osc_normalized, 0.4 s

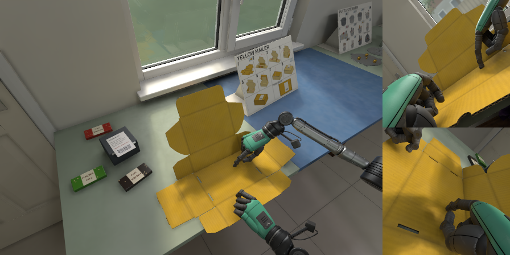R 592 -102 1, 3 10 -99, 21 97 11, 0, tips 33 78 94, 29 113 120, 5 40 64, -10 38 59, -22 38 55. L 453 46 3, 66 9 -74, -74 -8 -67, 22, tips 16 -21 106, 17 -73 107, 6 -43 74, -10 -41 66, -21 -39 60. Base. Camera 265 330 679, 63 -33 -70, -48 -88 -2

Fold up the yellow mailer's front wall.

[0.000, 0.000, 0.000, 0.000, 0.000, 0.000, 1.00, 0.000, 0.000, 0.000, -0.003, -0.014, 0.003, 0.000, 0.000, 0.000, 0.000, 0.000, 0.000, 0.000, 0.000, 0.000, 0.123, -0.004, 0.283, 0.000, 0.000, 0.000, 0.55, 0.000, 0.000, 0.000, 0.000, 0.000, 0.000, 0.000, 0.000, 0.000, 0.000, 0.000, 0.000, 0.000, 0.000, 0.000, 0.000, 0.000, 0.000]
